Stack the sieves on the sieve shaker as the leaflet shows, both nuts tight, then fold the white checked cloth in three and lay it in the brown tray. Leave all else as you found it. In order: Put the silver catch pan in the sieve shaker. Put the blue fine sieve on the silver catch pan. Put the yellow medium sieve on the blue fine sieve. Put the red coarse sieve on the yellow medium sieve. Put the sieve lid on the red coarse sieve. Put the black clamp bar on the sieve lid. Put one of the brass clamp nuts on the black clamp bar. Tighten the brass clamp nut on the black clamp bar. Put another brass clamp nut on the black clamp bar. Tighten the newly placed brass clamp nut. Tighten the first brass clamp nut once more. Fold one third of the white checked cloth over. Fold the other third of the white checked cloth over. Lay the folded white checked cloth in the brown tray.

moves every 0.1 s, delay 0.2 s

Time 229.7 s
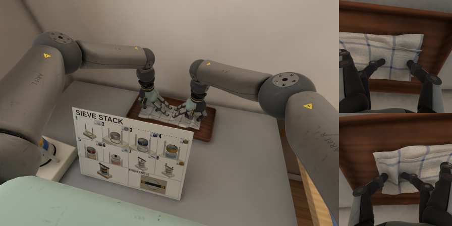C553 R536669369501600500404501529029t500474645i523597634m500520645r477598633e567564309 L481667386500600500404500530049t500535645i523400632m500469646r477398629e438557337

R503500498i500501499 L497500499
R504500497m500501501 L497500499
R504501497 L497500499t500501500
R504501497 L497500500
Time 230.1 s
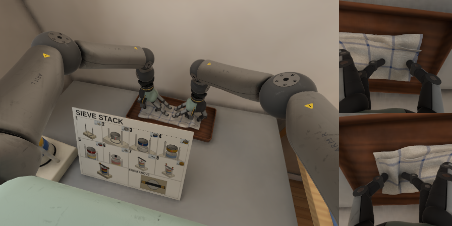C553 R536669369501600500404500528030t500474645i523598634m500521645r477599632e568564309 L480667386500600500405500530048t500534645i523400632m500468646r477398629e438557337

R504501497 L496501500
R505501497i500503497 L497500499
R505501497 L497500499t500503500
R505501497 L497500500t500504500
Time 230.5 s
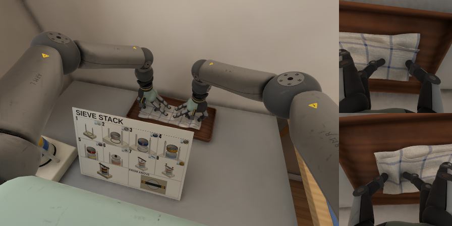C553 R537669368500600500404500528032t500474645i523598633m500524646r477600632e569564309 L479667386500600500405500530046t500532645i523400632m500468646r477398629e437557337

R505501497 L496500500
R506501497 L496500500
Lt500504501
Lt500504501
